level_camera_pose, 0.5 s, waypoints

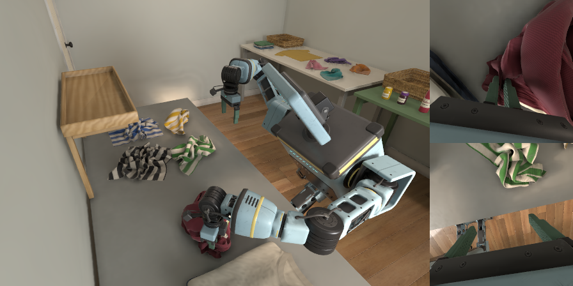R 73 589 1114, 0 100 0, -44 0 90, 110. L -6 783 542, -1 100 2, 33 -1 94, 12. Base. Camera 1611, 0 56 83, 100 0 0
R518647528500600500456500590110 L499696386499600502533499594012 B500500500

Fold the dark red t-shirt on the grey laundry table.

L499697385500600501533499594011 B501499500
